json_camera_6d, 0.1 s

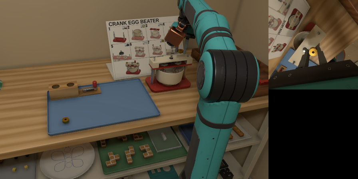R 218 -185 1107, -5 83 56, 94 23 -26, 27. Camera 662, 3 -82 -57
{"arm": {"position": [0.218, -0.185, 1.107], "rotation": [0.346, -0.514, 0.785, 0.937, 0.231, -0.262], "gripper": 0.027}}

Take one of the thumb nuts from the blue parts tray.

{"arm": {"position": [0.258, -0.193, 1.138], "rotation": [0.374, -0.515, 0.771, 0.927, 0.239, -0.290], "gripper": 0.015}}
